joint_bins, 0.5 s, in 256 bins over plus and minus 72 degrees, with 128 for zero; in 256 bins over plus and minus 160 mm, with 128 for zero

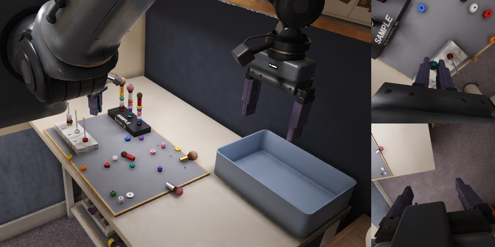R joints 2 132 6 126 -68 38 135, 344 -409 485, 0 0 -100, 0 -100 0, 94. L joints 86 67 -118 110 -61 -11 -109, 379 373 140, 0 -1 -100, -87 -50 0, 19. Torso joints 688. Base. Camera -151 -746 792, 57 66 -49, 78 -62 7

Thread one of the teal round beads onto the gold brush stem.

128 128 128 128 128 128 128 255 133 159 131 130 121 132 101 42 128 128 128 128
